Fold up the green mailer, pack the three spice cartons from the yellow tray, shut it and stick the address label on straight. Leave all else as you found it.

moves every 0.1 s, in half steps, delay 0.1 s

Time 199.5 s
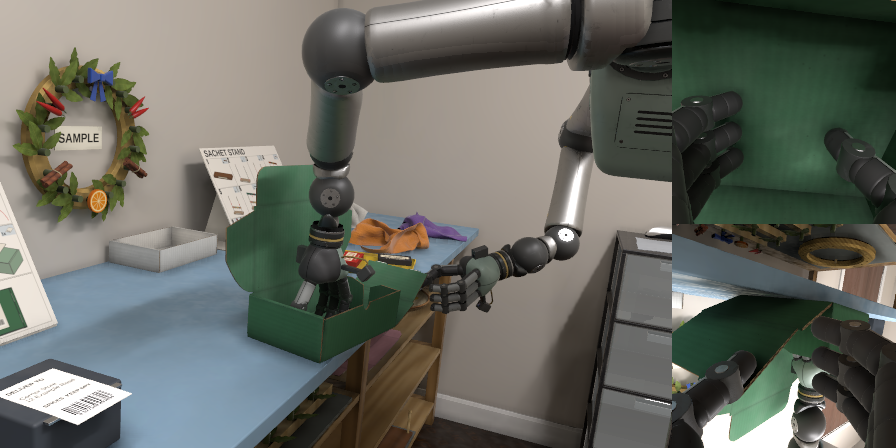C511 R554586542411533469538521410039t500470645i523528647m500528647r477528646e644503603 L499597504496600505445502417059t500539645i523463647m500462646r477463647e501487437

R480452473505488491500
R476456467506488489500 Li500490503
R475460465509490486500
R474464462513490483500t500500499
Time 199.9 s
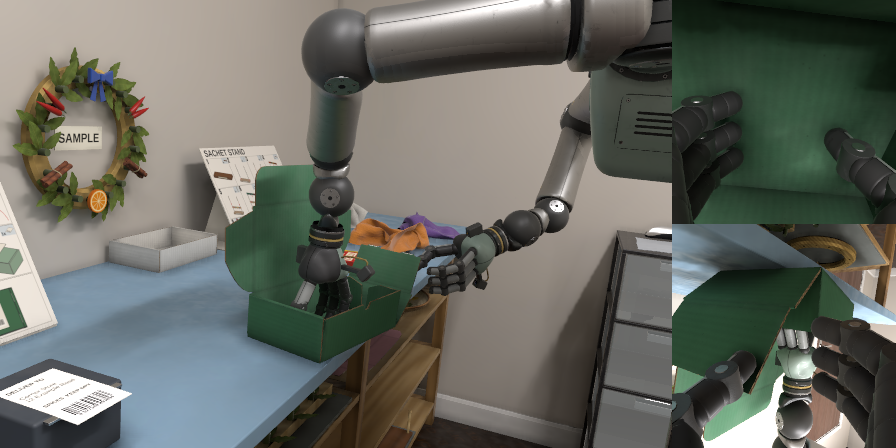C511 R551577537415539464546521414039t500470645i523528647m500528647r477528646e644497606 L499597504496600505445502417059t500539645i523463647m500462646r477463647e501487437

R472468460513488481500 Li500490502
R469472456513488481500t500501499
R467478456514490480500t500501500
R467484456514490480500
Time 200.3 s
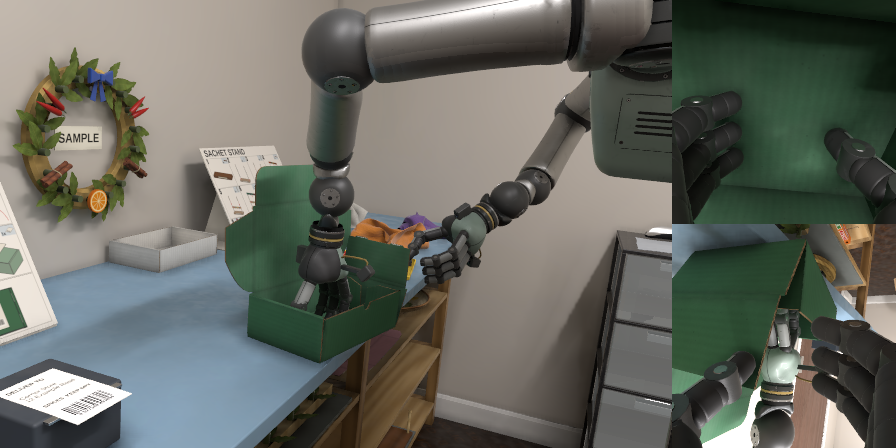C511 R545570528424553463555523420040t500470644i523528647m500528647r477528646e639493607 L499597504496600505445502417059t500539645i523462647m500462646r477463647e501487437

R466488453516490480500
R467494451516490480500
R472498462513492481500e401490495
R501502503498500499500e499492502
